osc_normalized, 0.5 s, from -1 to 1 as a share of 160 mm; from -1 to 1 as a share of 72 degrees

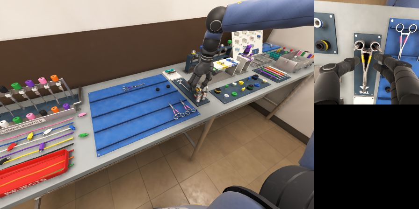R 675 -421 72, 0 0 -100, -20 98 0, 38, tips 0 -31 176, 15 30 178, -15 29 178. Base. Head -14 44. Camera 135 -27 538, 69 -17 -70, -24 -97 0

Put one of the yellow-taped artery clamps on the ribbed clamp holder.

[0.000, 0.000, 0.000, 0.000, 0.000, 0.000, 0.75, 0.000, 0.061, 0.005, 0.000, -0.060, 0.000, 0.000, -0.056, 0.006, 0.000, 0.000, 0.000, 0.000, 0.000]
